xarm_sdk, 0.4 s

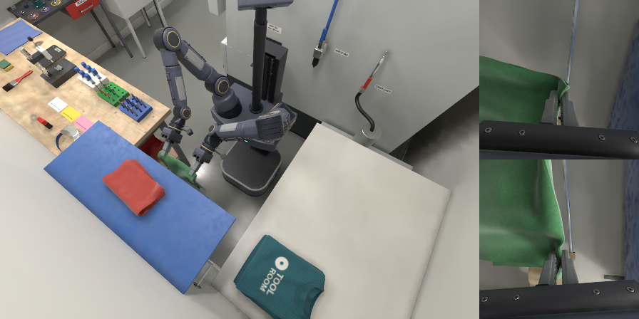R 538 -175 1109, 93 16 -33, 34 -1 94, 7. L 540 4 1110, 94 -1 -34, 34 -1 94, 5. Base. Camera 704 420 2055, -33 -26 -91, -56 83 -3
right.set_servo_cartesian([538.1, -174.5, 1109.2, 109.5, -3.5, 98.6])
right.set_gripper_position(53)
left.set_servo_cartesian([540.3, 4.4, 1109.7, 109.9, -0.2, 89.2])
left.set_gripper_position(37)
base.move(0.0, 0.0, 0.0)

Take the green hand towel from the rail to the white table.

right.set_gripper_position(43)
left.set_servo_cartesian([539.8, 4.2, 1109.4, 110.0, -0.2, 89.2])
left.set_gripper_position(0)
base.move(-16.9, 4.4, 4.9)
